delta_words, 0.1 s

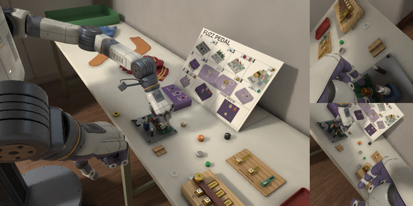R -97 364 281, 0 100 0, 63 0 78, 11, tips 15 29 124, 15 65 126, 6 44 74, -10 40 66, -21 39 60. L 26 592 664, 9 99 7, -54 -1 84, 10, tips 15 -29 125, 15 -65 125, 7 -44 71, -10 -40 64, -22 -39 57. Base. Camera 627, 1 60 80, 100 -1 0

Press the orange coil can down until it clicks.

R close 1t500500500i499500500m500500500r500500500l500500500 L right 1 up 12 tipleft 1 close 1t500501500i500500500m500500502r500500502l501500501 B500500500
